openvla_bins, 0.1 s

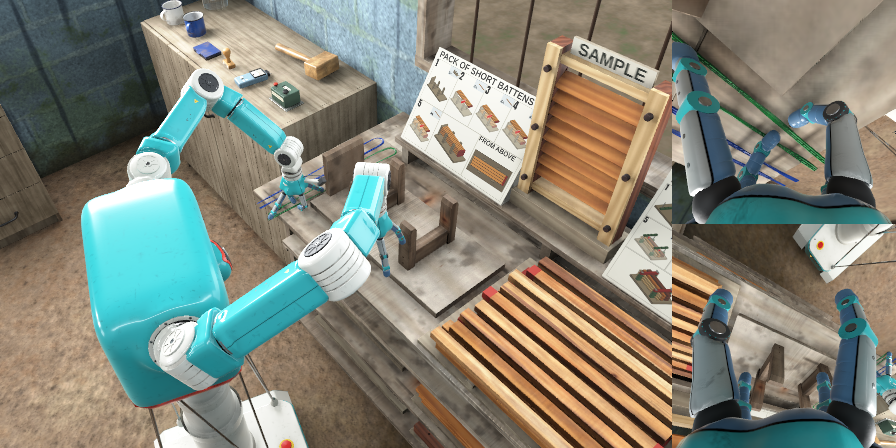R 85 59 1383, 6 70 71, -36 -65 67, 126, tips 0 -73 123, 72 0 123, 0 72 123, -72 0 123. L -121 -57 1884, 6 70 72, 60 55 -59, 17, tips 0 15 112, 95 0 109, 0 -15 111, -96 0 109. Base. Camera 2093, -6 -70 -71

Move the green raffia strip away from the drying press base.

128 128 128 128 128 128 255 128 128 128 128 128 128 128 128 128 128 128 128 128 129 130 128 128 128 35 128 128 128 128 128 128 128 128 128 128 128 128 128 128 128
